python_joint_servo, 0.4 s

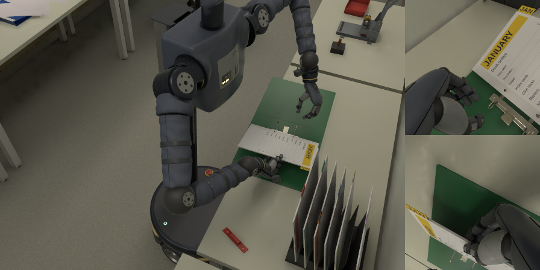R joints 38 42 -91 113 -141 24 -8, 348 43 836, 11 99 -5, 11 -6 -99, 0, tips 14 40 124, 20 53 125, 3 53 124, -13 52 122, -27 50 109. L joints 28 92 -74 127 54 -22 47, 314 303 855, -24 -29 -93, -96 19 19, 21, tips 15 -29 124, 21 -65 125, 4 -65 125, -12 -65 121, -27 -67 109. Torso joints 747. Base. Camera 650 -904 1990, -39 56 -73, 82 58 0
right.servo_j([0.670, 0.728, -1.589, 1.971, -2.465, 0.424, -0.141])
right.gripper.move(0.000)
right.move_thumb(0.014, 0.040, 0.124)
right.move_index(0.020, 0.053, 0.125)
right.move_middle(0.003, 0.053, 0.124)
right.move_ring(-0.013, 0.052, 0.122)
right.move_little(-0.027, 0.050, 0.109)
left.servo_j([0.488, 1.605, -1.292, 2.217, 0.938, -0.392, 0.825])
left.gripper.move(0.021)
left.move_thumb(0.015, -0.029, 0.124)
left.move_index(0.021, -0.065, 0.125)
left.move_middle(0.004, -0.065, 0.125)
left.move_ring(-0.012, -0.065, 0.121)
left.move_little(-0.027, -0.067, 0.109)
torso.move(0.747)
base.move(0.000, 0.000, 0.000)

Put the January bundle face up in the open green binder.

right.servo_j([0.668, 0.725, -1.593, 1.959, -2.460, 0.410, -0.147])
right.move_thumb(0.019, 0.077, 0.103)
right.move_index(0.019, 0.033, 0.116)
right.move_middle(0.004, 0.048, 0.122)
right.move_ring(-0.012, 0.047, 0.120)
right.move_little(-0.027, 0.049, 0.108)
left.gripper.move(0.020)
left.move_index(0.020, -0.065, 0.125)
left.move_ring(-0.012, -0.066, 0.122)
